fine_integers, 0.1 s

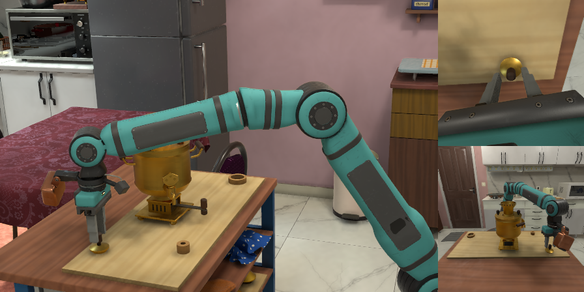R 919 80 60, 0 0 -100, 18 98 0, 40. Camera 589 1465 722, 2 -95 -31, -100 -1 -3
91900,7964,5992,-2770,-31282,-22,4011

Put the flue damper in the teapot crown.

91843,7981,5253,-2780,-31291,-46,4011
